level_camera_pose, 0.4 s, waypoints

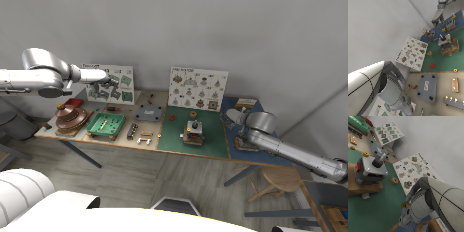R 300 542 416, 8 97 24, -49 -18 85, 6, tips 17 35 122, 18 65 123, 7 48 70, -11 45 62. L -315 352 460, -4 96 27, -78 14 -61, 21, tips 16 -25 122, 17 -77 124, 7 -47 80, -11 -44 71. Base. Head 7 49. Camera 682, 0 75 66, 100 0 0
R575636354508597524451482585006t500500500i500500500m500500500r500500500 L421588365496596527422514439021t500500500i500500500m500500500r500500500 B500500500 E500500

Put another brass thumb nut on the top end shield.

R547628360505598518420493559000t500504499i501496498 Lm500500499
